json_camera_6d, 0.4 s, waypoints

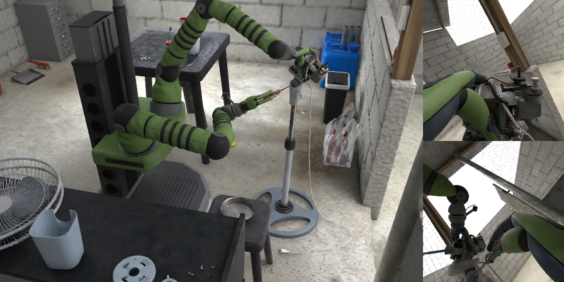R 266 -220 1821, 85 -44 28, 36 11 -93, 9, tips 7 34 147, 22 48 141, 6 68 143. L 441 -330 1833, 41 56 73, -62 75 -23, 83, tips 15 8 144, 23 -95 143, 6 -86 143. Camera 1712, -3 -83 -56
{"right": {"position": [0.266, -0.220, 1.821], "rotation": [-0.381, -0.889, -0.253, 0.363, 0.108, -0.926], "gripper": 0.009, "thumb": [0.007, 0.034, 0.147], "index": [0.022, 0.048, 0.141], "middle": [0.006, 0.068, 0.143]}, "left": {"position": [0.441, -0.330, 1.833], "rotation": [0.669, 0.359, -0.651, -0.622, 0.750, -0.226], "gripper": 0.083, "thumb": [0.015, 0.008, 0.144], "index": [0.023, -0.095, 0.143], "middle": [0.006, -0.086, 0.143]}}

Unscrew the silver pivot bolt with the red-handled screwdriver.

{"right": {"position": [0.269, -0.222, 1.823], "rotation": [-0.381, -0.889, -0.252, 0.362, 0.107, -0.926], "gripper": 0.000, "thumb": [0.010, 0.059, 0.142], "index": [0.022, 0.049, 0.141], "middle": [0.005, 0.042, 0.131]}, "left": {"position": [0.440, -0.333, 1.831], "rotation": [0.670, 0.359, -0.650, -0.623, 0.749, -0.228], "gripper": 0.068, "thumb": [0.017, -0.025, 0.146], "index": [0.022, -0.081, 0.145], "middle": [0.006, -0.067, 0.137]}}
